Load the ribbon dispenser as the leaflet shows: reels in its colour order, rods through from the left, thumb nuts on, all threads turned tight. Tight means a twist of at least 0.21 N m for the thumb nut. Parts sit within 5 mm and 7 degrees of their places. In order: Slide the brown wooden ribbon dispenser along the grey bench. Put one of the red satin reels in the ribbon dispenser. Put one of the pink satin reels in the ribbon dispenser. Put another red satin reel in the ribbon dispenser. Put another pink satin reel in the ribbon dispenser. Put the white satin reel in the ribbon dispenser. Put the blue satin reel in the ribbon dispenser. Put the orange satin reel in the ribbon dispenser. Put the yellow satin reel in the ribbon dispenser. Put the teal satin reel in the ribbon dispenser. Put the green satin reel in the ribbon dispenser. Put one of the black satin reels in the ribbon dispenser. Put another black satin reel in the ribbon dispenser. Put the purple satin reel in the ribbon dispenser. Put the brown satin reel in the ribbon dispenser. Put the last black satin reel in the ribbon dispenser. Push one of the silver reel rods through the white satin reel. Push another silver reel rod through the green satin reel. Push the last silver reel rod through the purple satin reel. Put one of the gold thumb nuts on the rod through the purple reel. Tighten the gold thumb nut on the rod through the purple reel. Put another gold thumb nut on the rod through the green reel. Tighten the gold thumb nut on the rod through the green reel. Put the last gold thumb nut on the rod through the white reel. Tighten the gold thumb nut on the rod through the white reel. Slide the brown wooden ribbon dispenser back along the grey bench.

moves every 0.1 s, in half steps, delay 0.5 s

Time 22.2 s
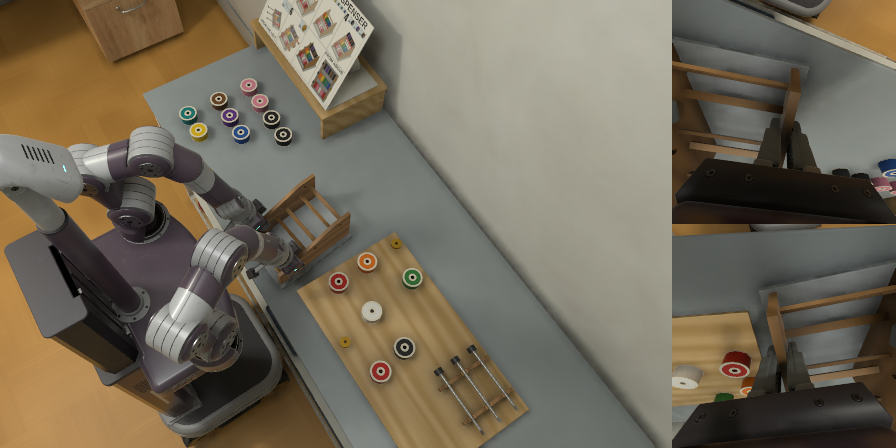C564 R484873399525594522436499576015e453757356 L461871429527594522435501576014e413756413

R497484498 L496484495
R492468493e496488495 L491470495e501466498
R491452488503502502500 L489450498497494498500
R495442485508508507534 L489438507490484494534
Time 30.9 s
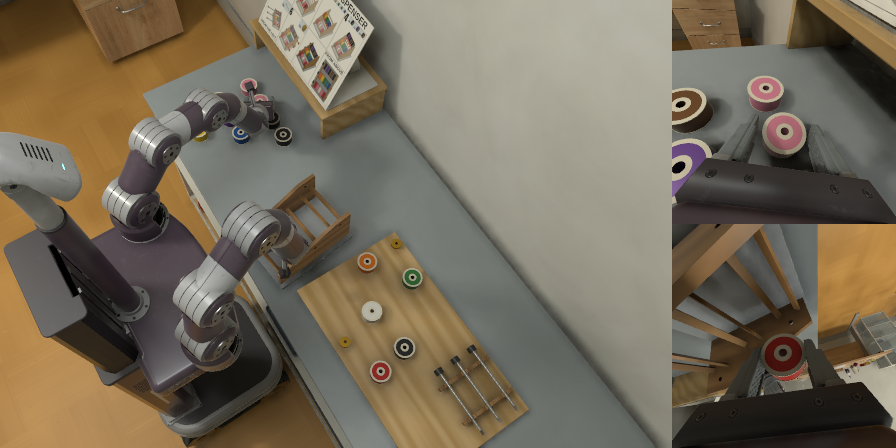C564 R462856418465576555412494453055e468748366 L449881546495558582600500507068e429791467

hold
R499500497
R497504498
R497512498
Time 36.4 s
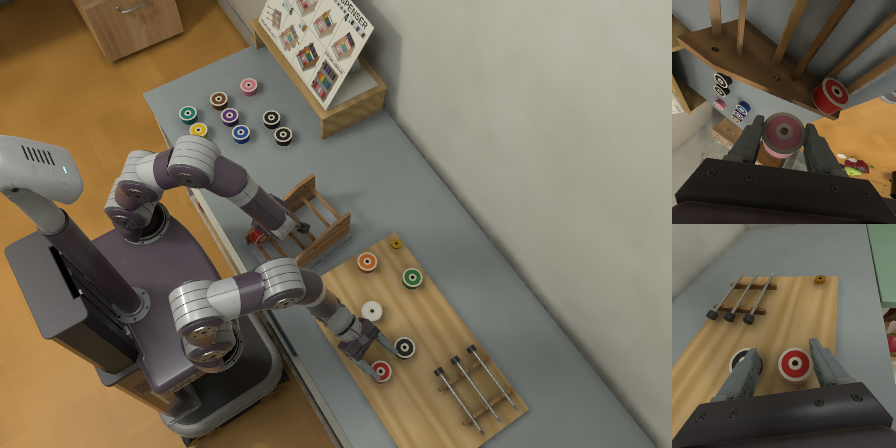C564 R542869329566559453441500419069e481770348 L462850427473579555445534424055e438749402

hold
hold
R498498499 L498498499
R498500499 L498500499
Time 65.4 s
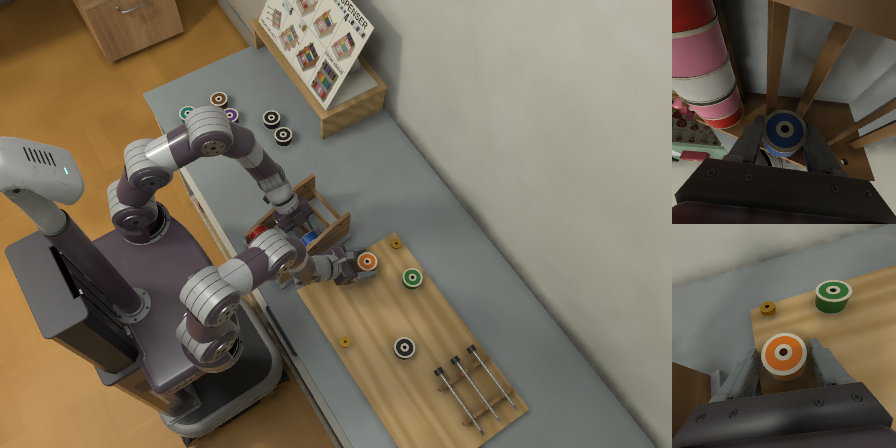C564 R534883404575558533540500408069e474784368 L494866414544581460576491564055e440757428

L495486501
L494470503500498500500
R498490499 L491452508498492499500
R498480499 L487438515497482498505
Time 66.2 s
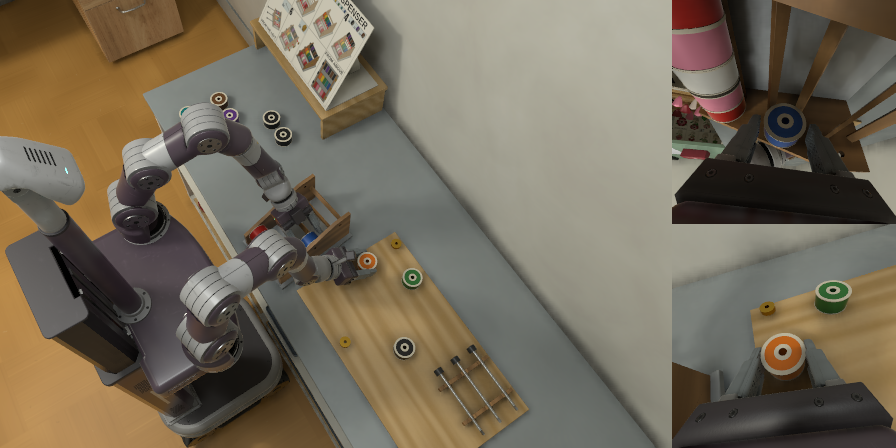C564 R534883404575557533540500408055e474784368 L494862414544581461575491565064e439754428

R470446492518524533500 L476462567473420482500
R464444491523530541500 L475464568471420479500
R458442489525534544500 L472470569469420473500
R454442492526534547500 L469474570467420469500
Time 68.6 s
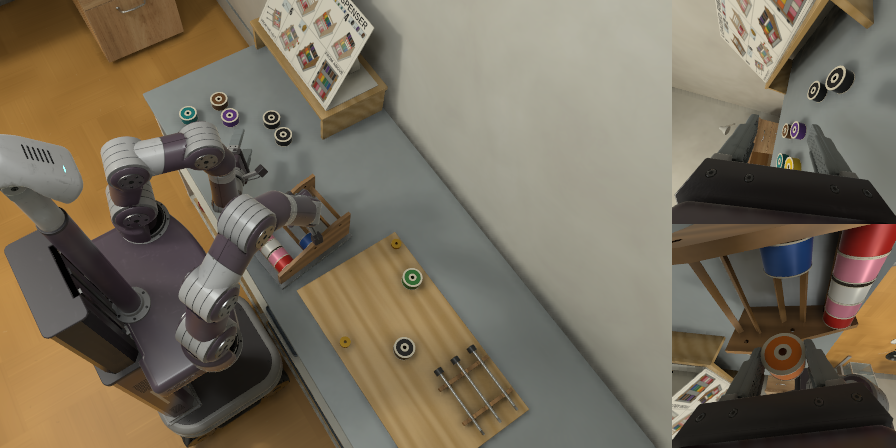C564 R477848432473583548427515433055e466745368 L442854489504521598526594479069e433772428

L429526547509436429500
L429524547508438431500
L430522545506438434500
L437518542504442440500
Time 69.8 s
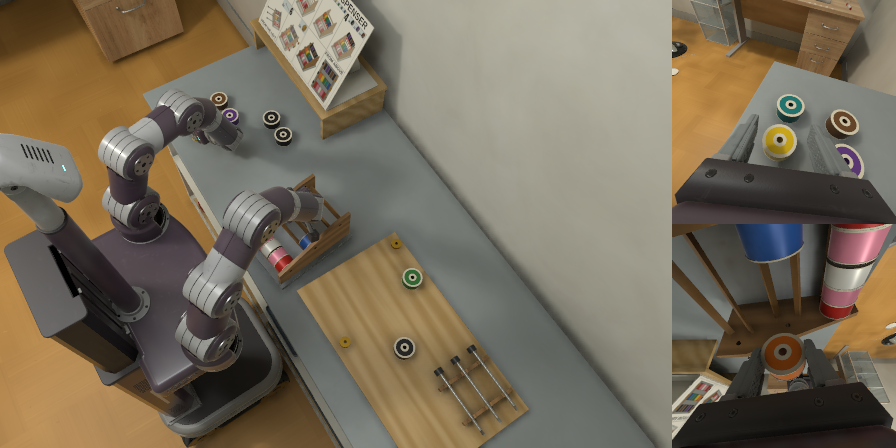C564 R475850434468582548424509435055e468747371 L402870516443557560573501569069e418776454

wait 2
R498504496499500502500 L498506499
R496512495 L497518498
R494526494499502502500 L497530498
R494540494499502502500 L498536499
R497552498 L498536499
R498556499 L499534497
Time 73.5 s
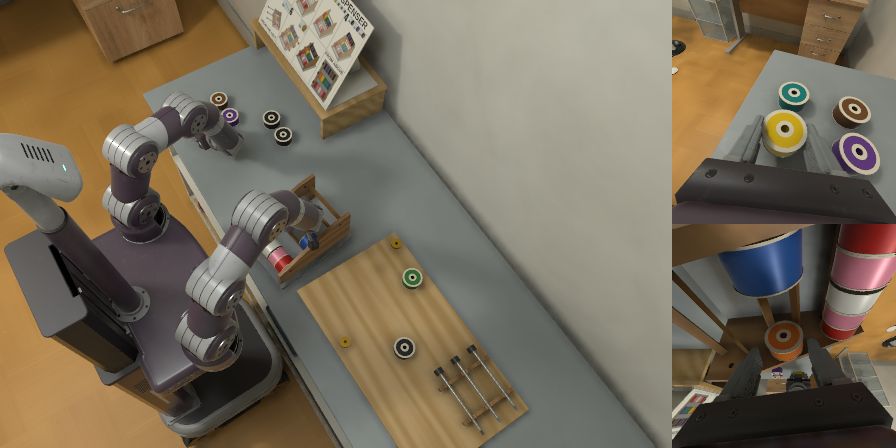C564 R475858432469582549425511434064e471753375 L404875513445558559576507564055e419781455

R602494455513454441500 L571456421455556539500
R601510457509454440500 L571456421457556538500
R600524458506452441500 L571456421459556539500
R597532459503452442500 L571456421462556538500
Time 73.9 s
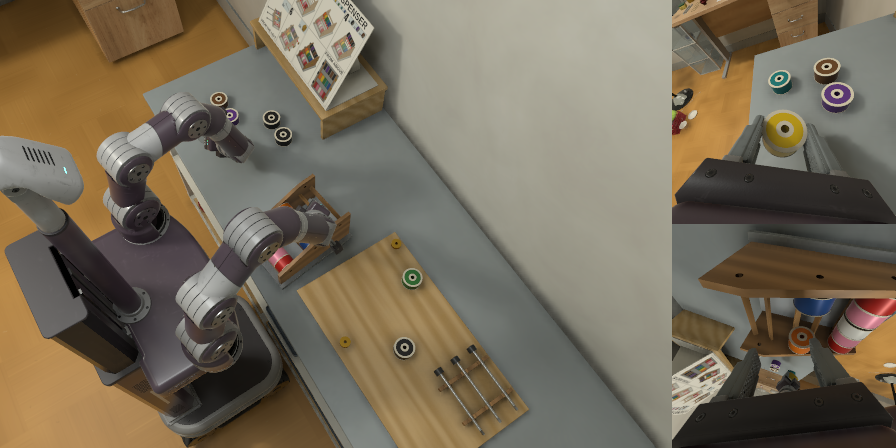C564 R490846423482580558447541426069e470746362 L417866500450563560586542527055e424769446

R597538459503452442500 L573458417464556539500
R593542459503454442500 L573458417464558539500
R591546458503456442500 L572462415464558539500
R589546457504458440500 L572466415465558540500
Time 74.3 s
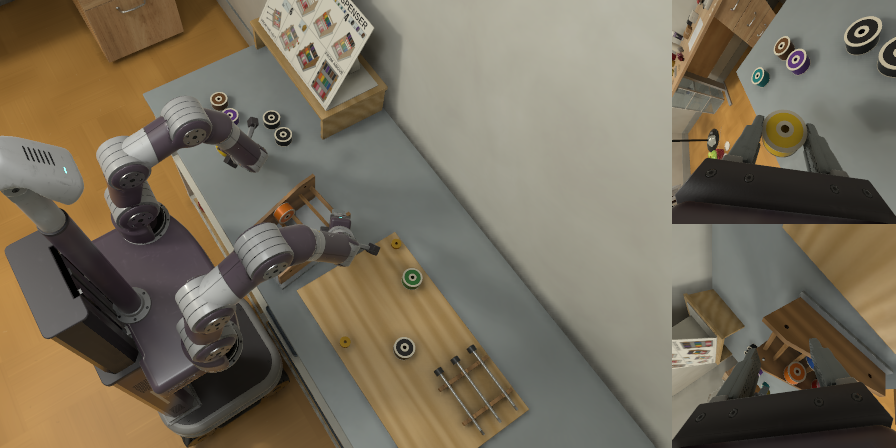C564 R511846415495578563495562422069e475748355 L433857484457569558572565476055e428758434

R588546456505460438500 L572474415465560540500
R586544455505462436500 L570484414464562542500
R583542456505464436500 L568494414464562542500
R580540456505466438500 L565504415464564539500
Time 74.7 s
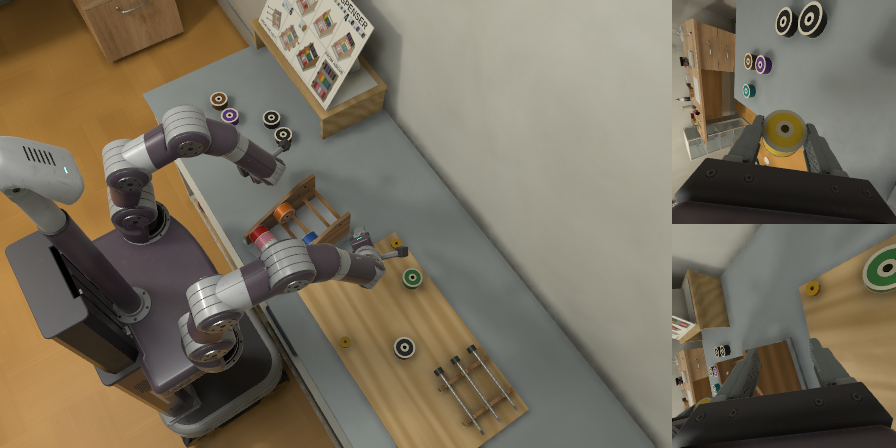C564 R532854407503575566546558432069e486757352 L449848467462573557534568436055e430751424

R566534462502472448500 L561516418464564539500
R548524472502480460500e513564477 L555524421465562537500e525518480
R528514484501490475500 L542526434470552531500
L531522453478540522500
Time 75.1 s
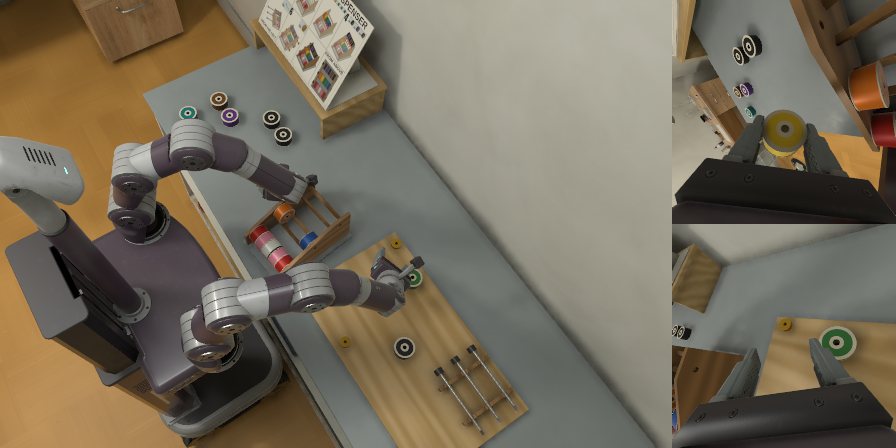C564 R550864399515567573583531454069e496771346 L464843449465576555482552416055e435750415

R500500500500500496500 L518516473486524513500
L506506490493510505500
L499502497
hold
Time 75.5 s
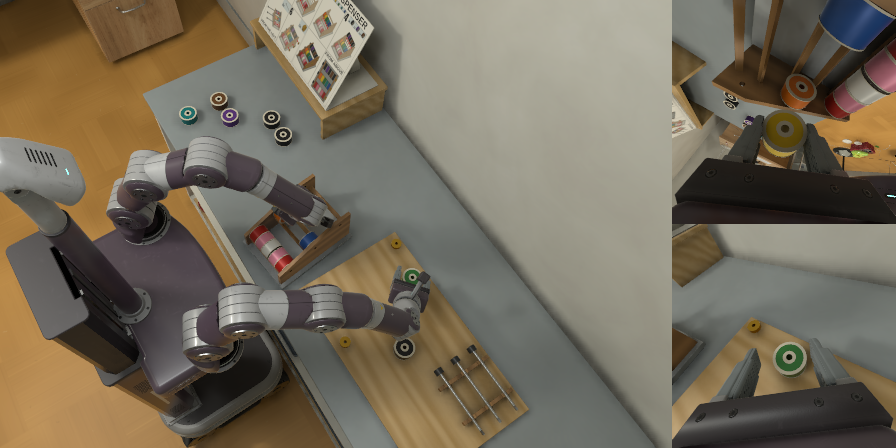C564 R564870392522558578596503472069e502786340 L477846432467580550436520426055e442755407

hold
hold
R497496501
R496496502 L496498502
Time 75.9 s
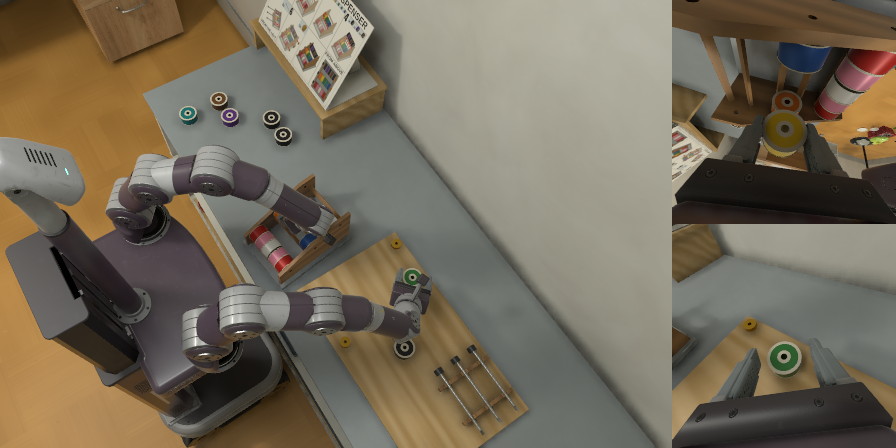C564 R564871392523557579596500472069e502789340 L481849427468582548424509435055e446758405

L495498504
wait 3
R496506507 L500506500
R496518511 L502514501
R496534511 L501530503500502500500
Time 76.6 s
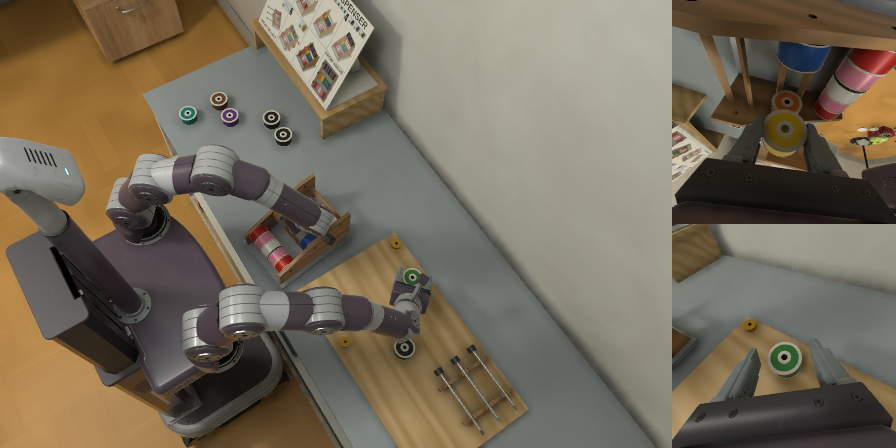C564 R564871392523557579596500472069e502789340 L481849428468582548424509435055e446758405

R498544508 L501544503501502498500
R497540505 L499554502
R496530502 L497556501
R497514501500500500500 L494544503
L492528507
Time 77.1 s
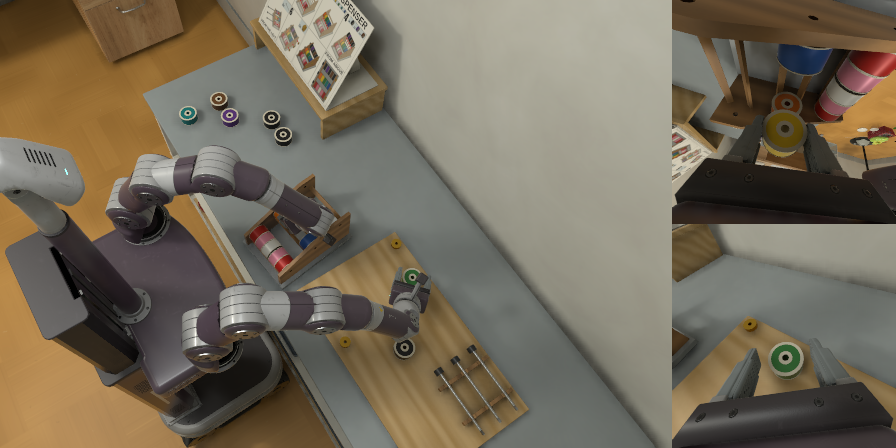C564 R564873393523557579596500472069e502790341 L481851428468582548424509435055e447760405

R497498498 L492514507
L492506507
L495502504
hold
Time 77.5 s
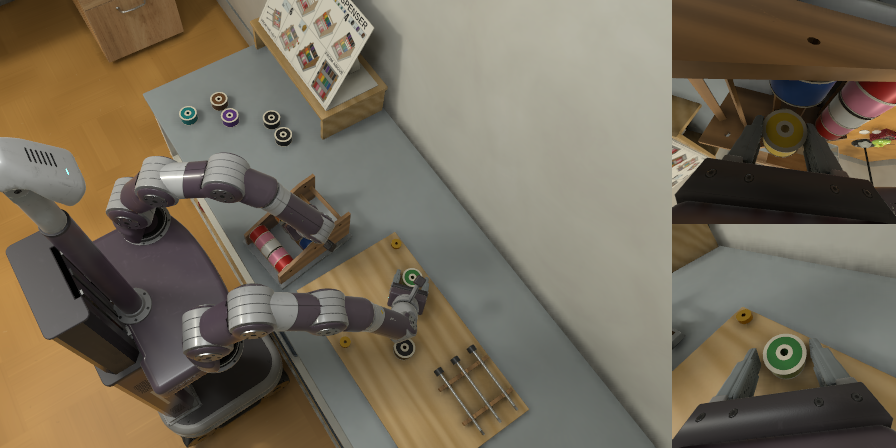C564 R564881394523557579596500472069e504797341 L481862428468581549424509436055e451766404

hold
hold
L497498501500500500510
hold
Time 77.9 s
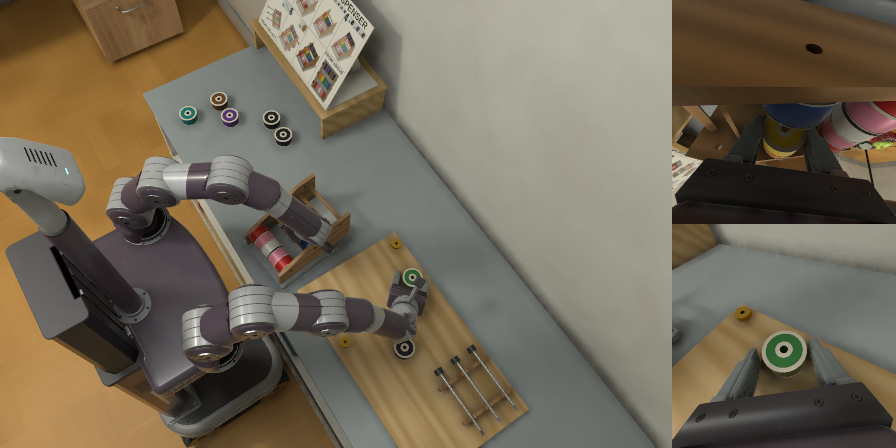C564 R564882394523557579596500472069e504797341 L480866429469581549424509436055e452768405

hold
hold
L498490499
L500478496
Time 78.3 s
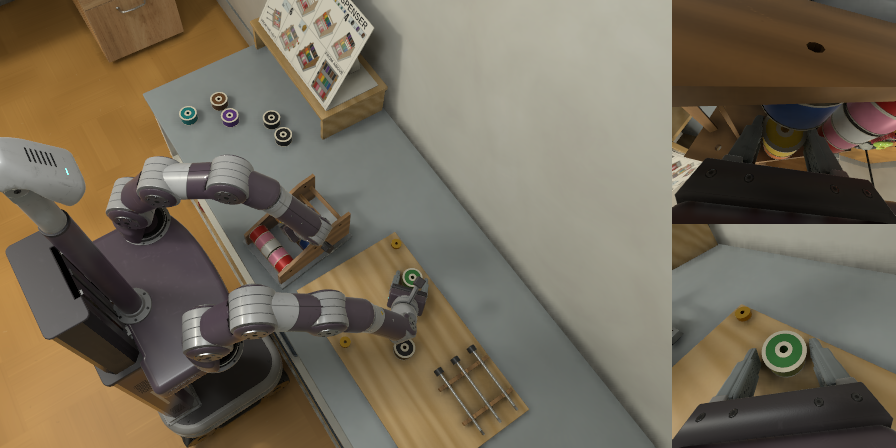C564 R564882394523558579596500472069e504797341 L480866430469581549424509436055e452768405

L501458498503504499500
L500440504508510498500
L500434523518524497504
L503438548529542494500
L504446569538558494500
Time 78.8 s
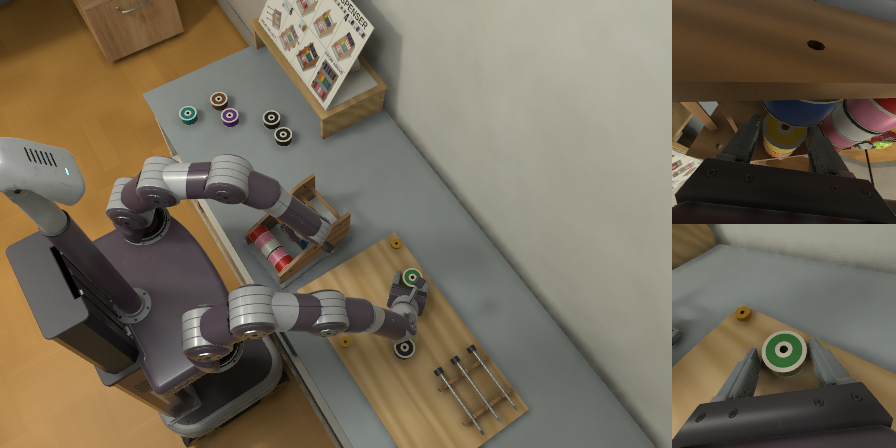C564 R564882394523558579596500472069e504797341 L480865429469581549424509436065e452768405

L504454578543568497500
L501458579543572502500
L497462574539574504500
L492466569536574509500
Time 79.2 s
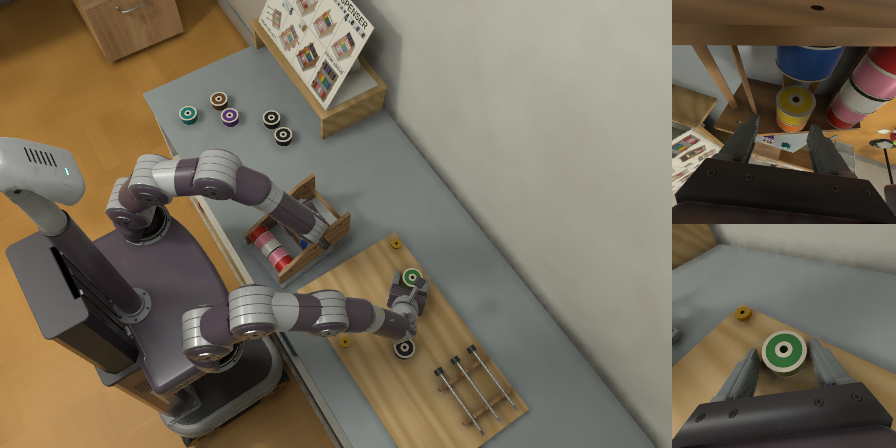C564 R564882394523557579596500472069e504797341 L481853432477577560417516447069e447761404

L488472565532572516500
L484478560529568521500
L477484556527566525500
L468490555524564530500
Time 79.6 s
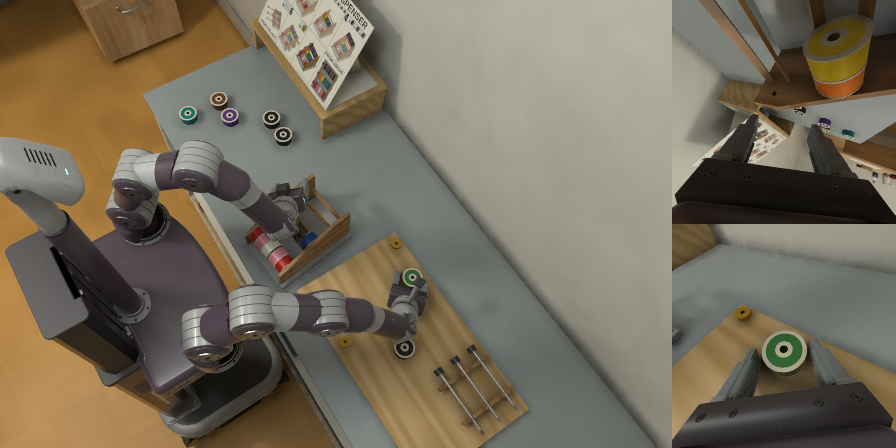C564 R564882394523557579596500472069e504797341 L481844449513556582403525498069e438754404

L460496553521560535500
L450502552518556540500
L443506550518554545500e438472556
L433514552517552551500e443474548
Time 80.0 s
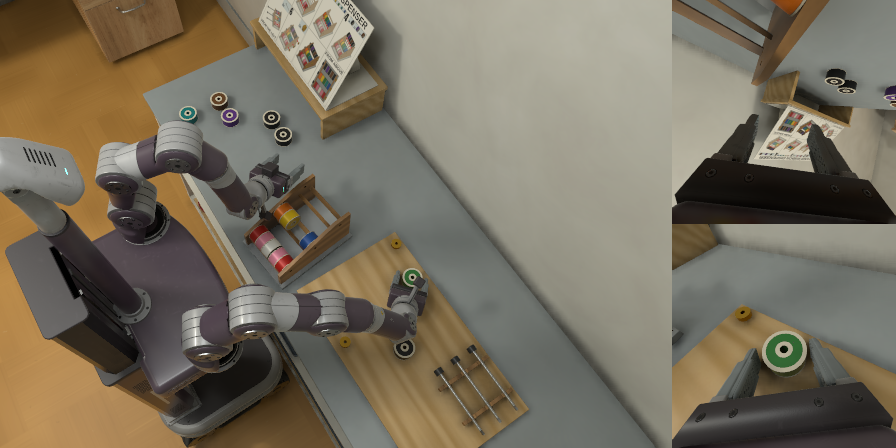C564 R564882394523557579596500472069e504797341 L479838462548542577414507550069e428750413

L423522553515548555500
L414528554514544559500
L404534555513540565500
L396540560511536569500
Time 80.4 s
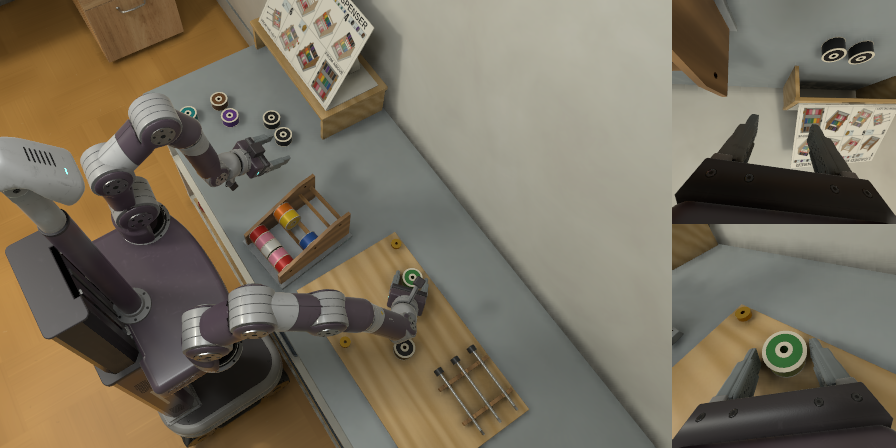C564 R564882394523558579596500472069e504797341 L470838474566548559445478580069e415746426

L391544564512532571500
L390546566513528574500
L390546566513526574500
L394546568515524573500
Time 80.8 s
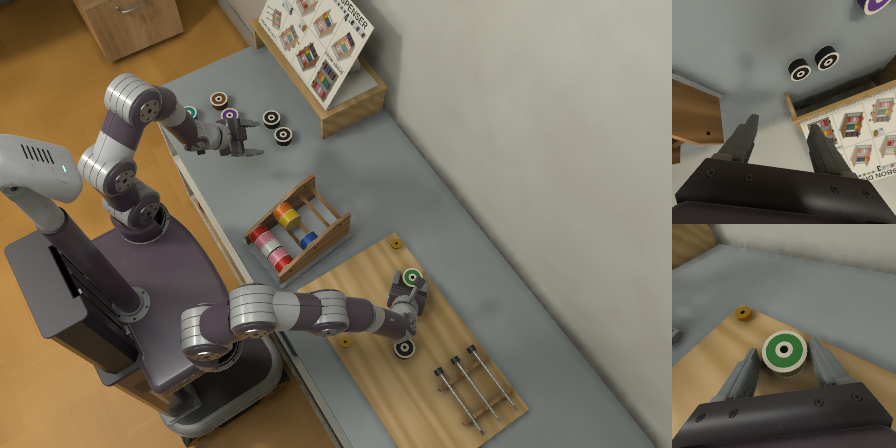C564 R564882394523558579596500472069e504797341 L453843485559569542489455588069e404741435

L396544572518522573500
L402540578523520573500
L408538583526520575500
L417536588530520573500
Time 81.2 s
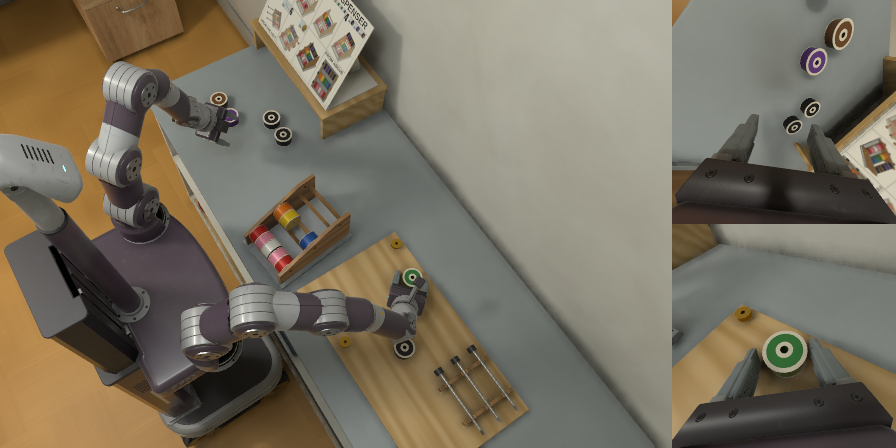C564 R563882394523558579596500472069e504797341 L430853498526589538535455582069e401741443

L429534588532520569500
L445526575530516556500
L465518553525512540500
L480510530517508523500
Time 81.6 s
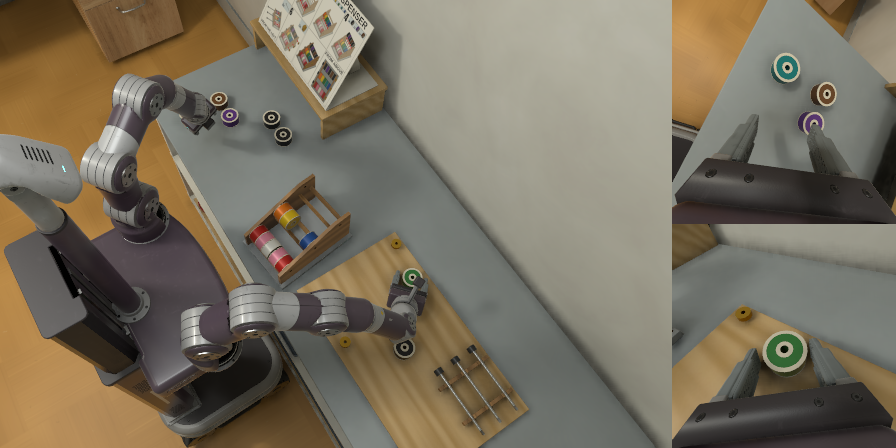C564 R563882394523558579596500472069e504797341 L408863513486587546567474570069e401754447

L494504510508504509500
hold
hold
hold
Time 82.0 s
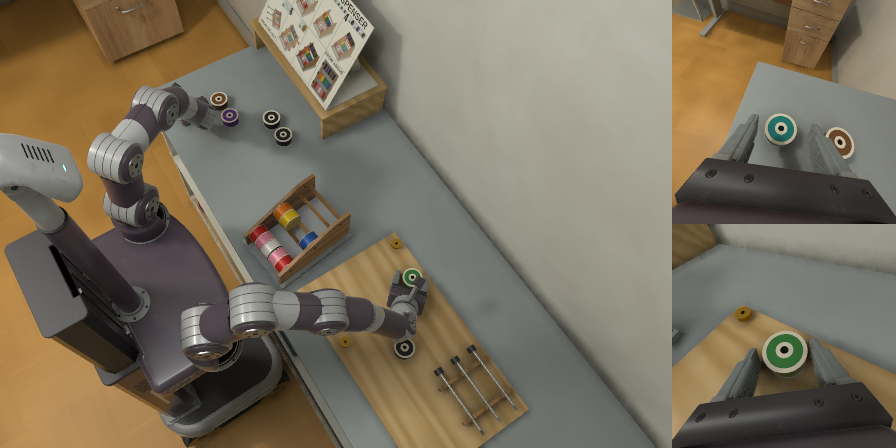C564 R563882394523558578596500472069e504797341 L393869530457564564582497558069e404774454

hold
hold
L501500498
hold
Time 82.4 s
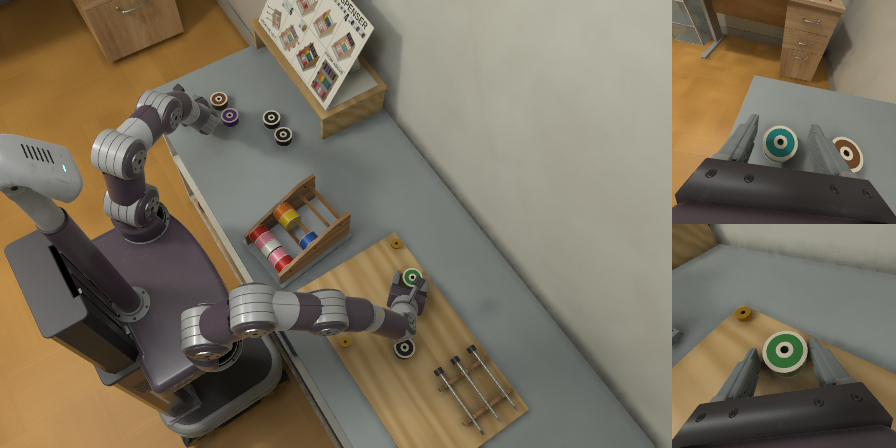C564 R563882394523558579596500472069e504797341 L391870532455558568583500556069e404780456

hold
L499498497
hold
L498500499
L498510499
L498522499
L497538498
L497546501
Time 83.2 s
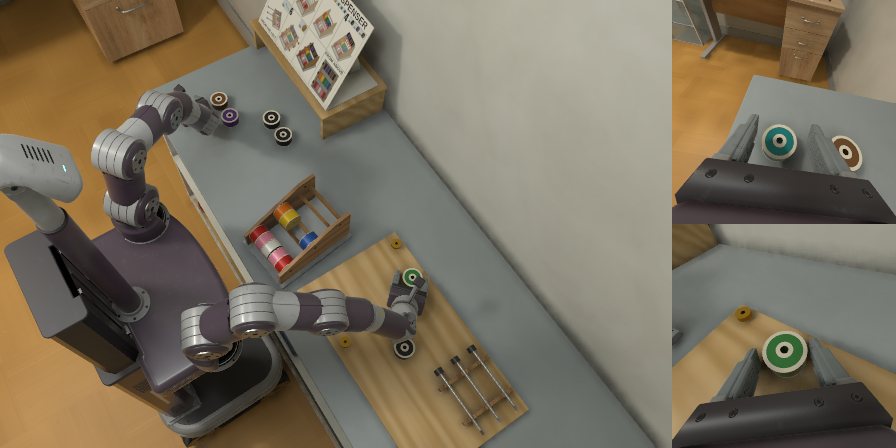C564 R563882394523558579596500472069e504797341 L391871532455558568583500556069e405780456

L498544499
L499532497
L499518497
hold
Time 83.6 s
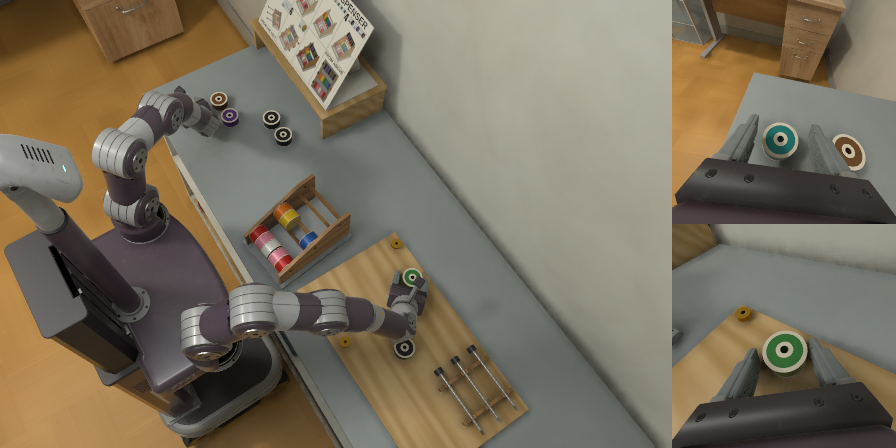C564 R563882394523558579596500472069e504797341 L391873532455558568583500556069e405782457

hold
hold
hold
L498498499500500500477
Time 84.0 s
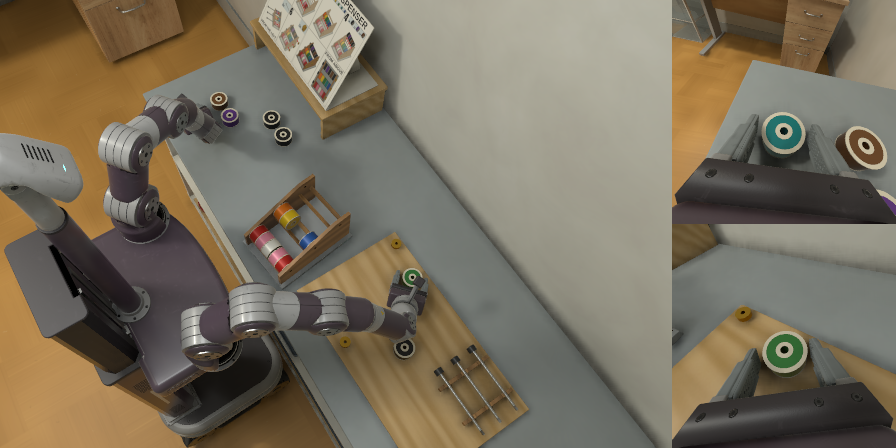C564 R563882394523558579596500472069e504797341 L391882532454558568583500556069e406789460

hold
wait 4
L499496497
L499488497
L502476497
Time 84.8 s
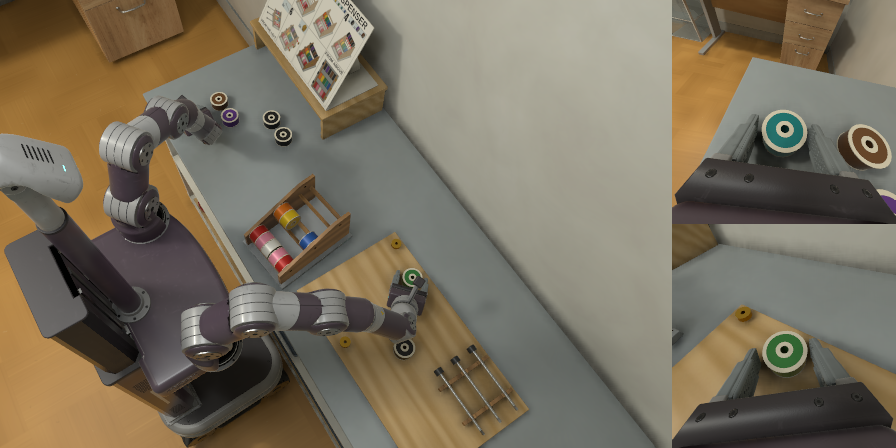C564 R563882394523558579596500472069e504797341 L391883532455558568583500556069e406790460

L510462487496498500500
L525452473490496497500
L547450451481494494500
L564454428473492491500
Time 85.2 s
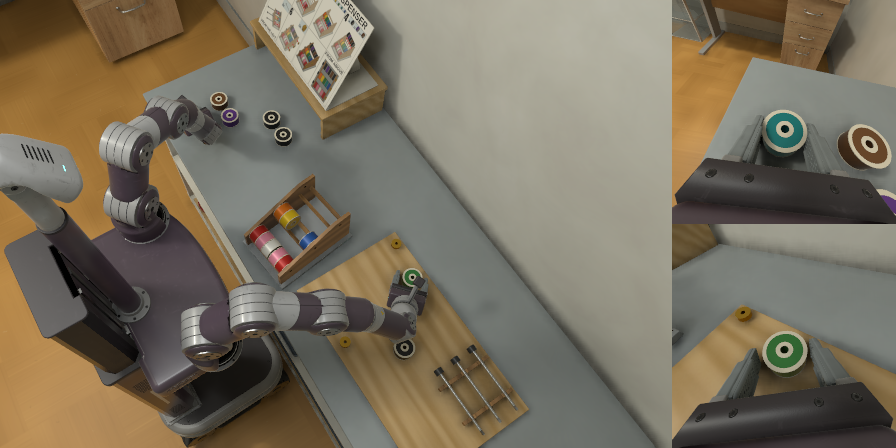C564 R563882394523558579596500472069e504797341 L391883532455558568583500556055e406790460

L577458415468492488500
L582460409464492486500
L584460405462492483500
L586460402463492481500
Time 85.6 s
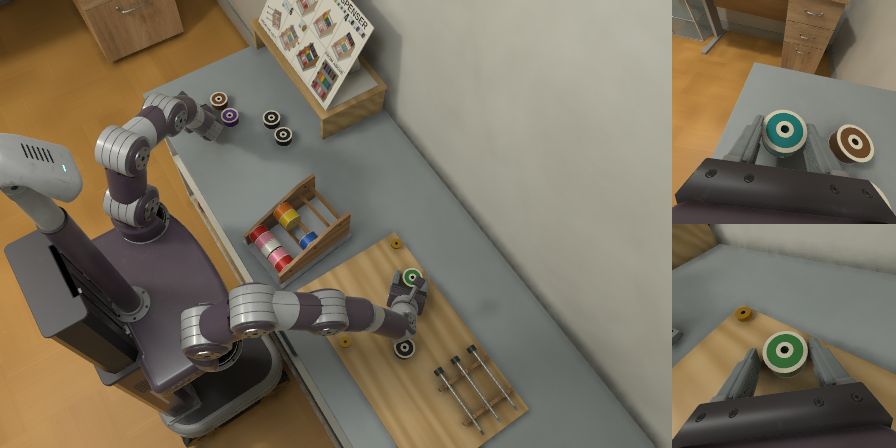C564 R563882394523558579596500472069e504797341 L394876529455560566583501556055e407782457

L586460399463494476500
L584458398464496475500
L583458396463496472500
L584458394463498472500
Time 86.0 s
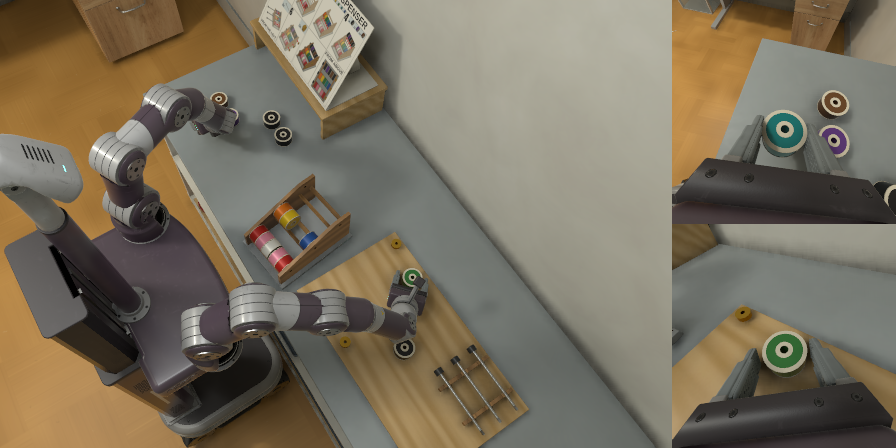C564 R564882394523558579596500472069e504797341 L410867513458576550580506559055e413767450

L583460391464498470500
L584462389466498467500
L584466387465498464500e483482465
L585468385465500464500
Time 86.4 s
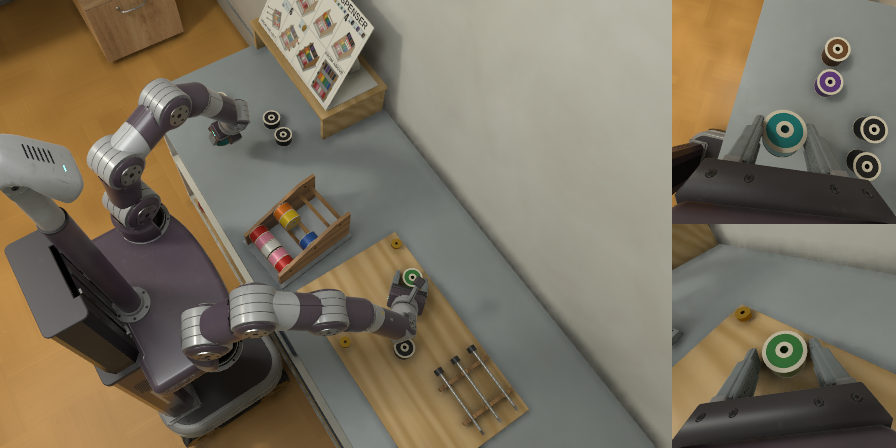C564 R564882394523558579596500472069e504797341 L428858493470591528579507561055e415754442

L586474386465500464500
L586482386465500464500
L586496386465500464500e514504487
L585502388467498465500e524510491
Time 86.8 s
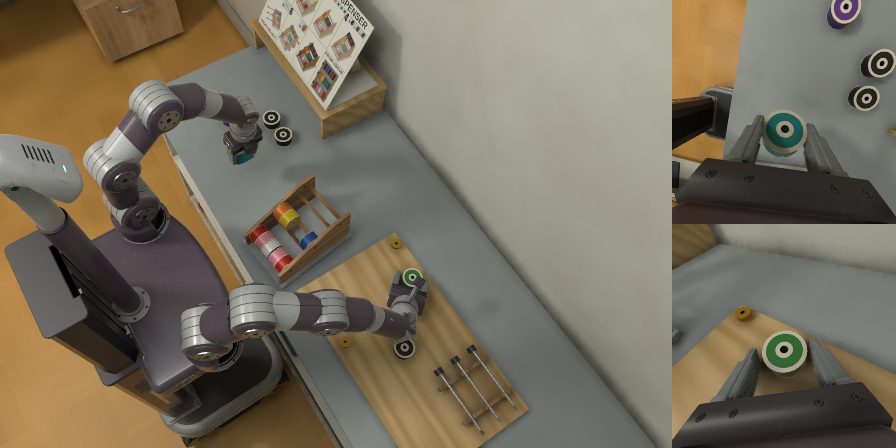C564 R564882394523558579596500472069e504797341 L447850471490599506580504560055e414746434

L581510395470496469500
L574514407472494472500
L556512431478494478500
L536508454484496484500
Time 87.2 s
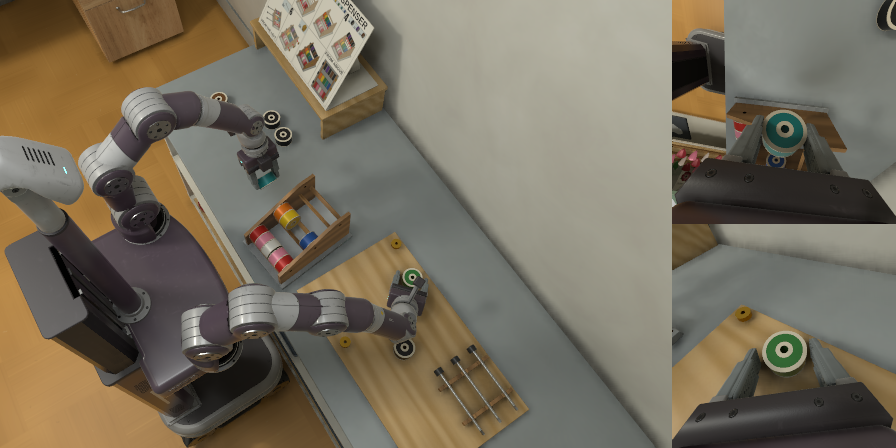C564 R563882394523558579596500472069e504797341 L465845448515598485580497560055e412744428

L516502477492498491500
hold
L500498500
hold
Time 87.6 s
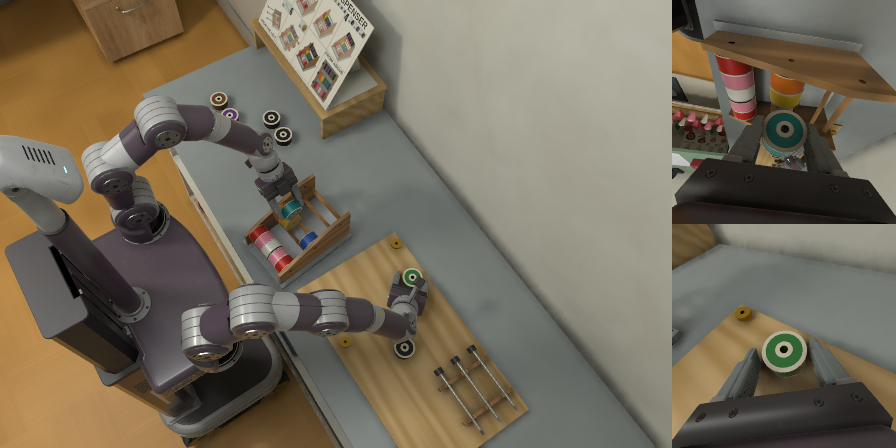C564 R564882394523558579596500472069e504797341 L483847426535587466578493563055e418747426

L498500499
L498504499499500497500
L500514500498500496500
L500530500498500496500
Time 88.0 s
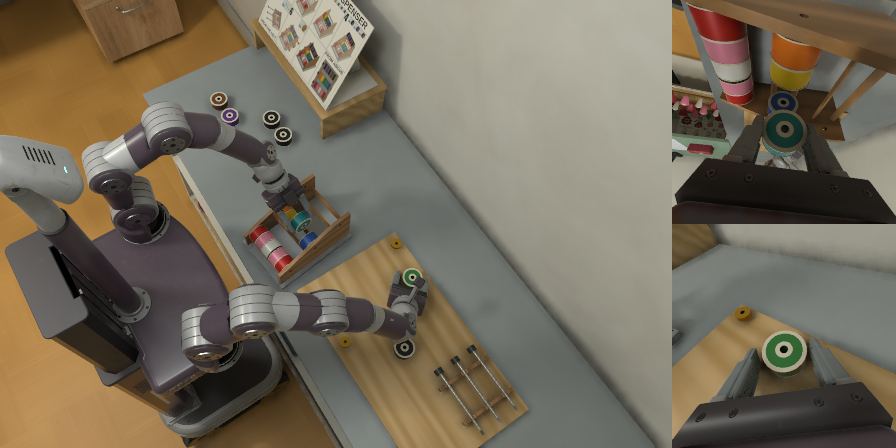C564 R564882394523558579596500472069e504797341 L488849420542582461576491565055e420750425

L498546499
L498554499
L498554499
L499544497
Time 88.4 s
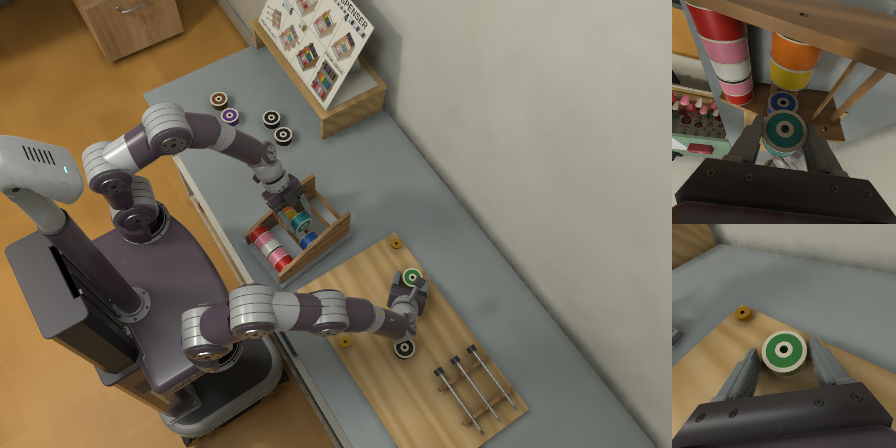C564 R564882394523558579596500472069e504797341 L488849420543582461576491565055e420751425

L501530494
L503516495
L503506495
hold
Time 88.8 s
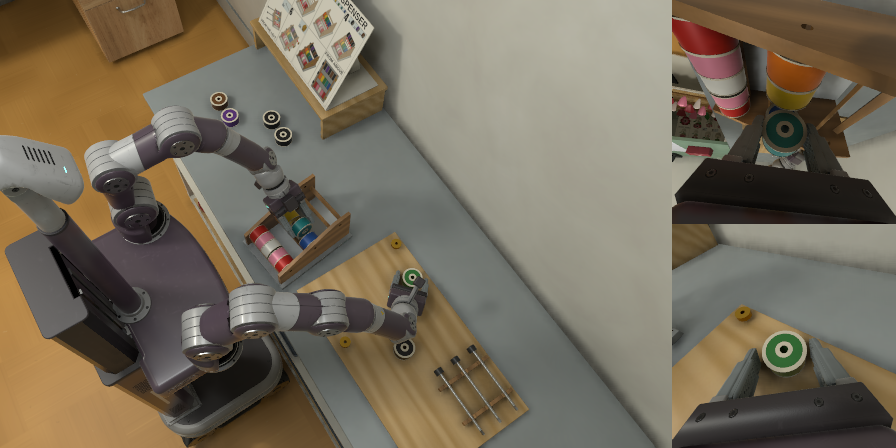C564 R564882394523558579596500472069e504797341 L489858420544581460576491565055e424757427

hold
R499498502500500500477 L499500497498500499510
L499500497498500499509
R498498499
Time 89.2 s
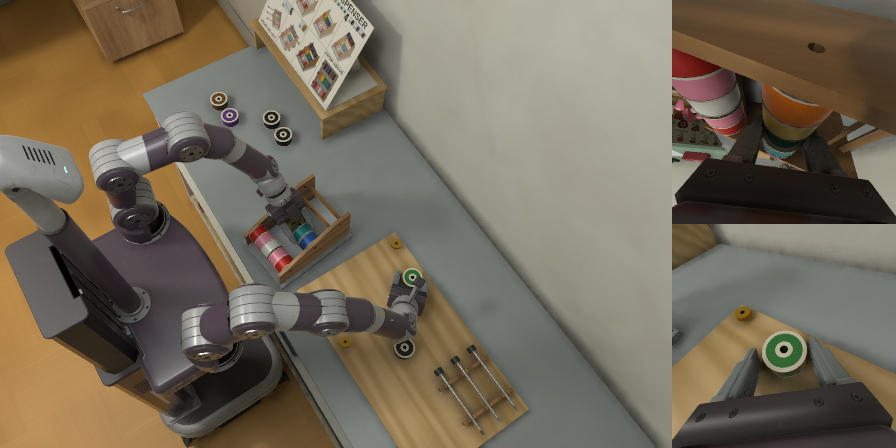C564 R564882394523558579596500472069e504797341 L490866419544581460576491565055e427762427

hold
hold
hold
R497490501 L495492501
